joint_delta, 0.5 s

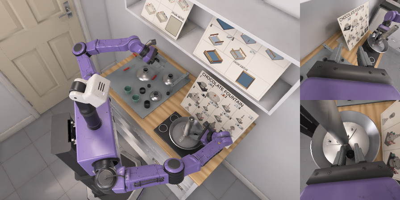R joints 92 10 63 38 121 110 -146, 571 -40 114, -46 55 -70, 77 64 -1, 28. L joints 83 108 117 128 99 54 -24, 471 341 337, 73 -43 -53, -51 -86 0, 47. Torso joints 781. Base. Camera 200 -489 1325, 12 52 -85, 98 -22 0

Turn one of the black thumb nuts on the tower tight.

R484467487412480563441500 L500501499499501500498500 B500500501
